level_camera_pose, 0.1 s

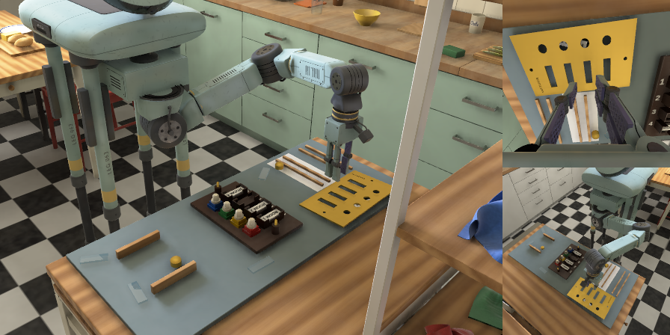R 237 677 1090, 1 100 -2, -79 -1 -61, 31. Base. Camera 770, 1 53 85, 100 -1 0
R559669523501600498421499439031 B500500500

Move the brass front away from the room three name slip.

R564674523503600497428500430031
